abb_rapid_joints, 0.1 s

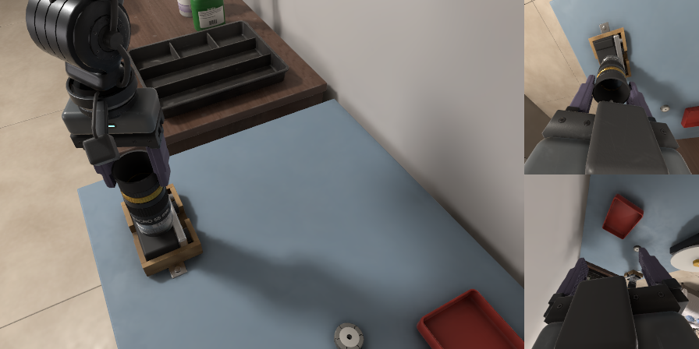R joints 46 39 -51 80 -72 -6 165, 530 -172 217, 7 53 -85, -78 -50 -37, 94. L joints 67 62 -118 131 -56 -38 -146, 215 268 156, 0 0 -100, 90 -44 0, 59. Torso joints 589. Base. Camera 212 -117 552, 28 59 -76, 89 -45 -1
T_ROB_R: MoveAbsJ [45.8,39.3,-51.4,79.6,-71.9,-6.1,165.3], vmax, fine, tool0;
T_ROB_R: g_MoveTo 94.0;
T_ROB_L: MoveAbsJ [67.5,62.3,-118.4,131.5,-56.2,-38.5,-146.0], vmax, fine, tool0;
T_ROB_L: g_MoveTo 58.8;
Set_torso [589.1];
Set_base [0.0,0.0,0.0];

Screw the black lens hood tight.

T_ROB_L: MoveAbsJ [67.5,62.3,-118.4,131.5,-56.2,-38.5,-146.9], vmax, fine, tool0;
T_ROB_L: g_MoveTo 73.8;
Set_base [0.0,0.1,0.0];
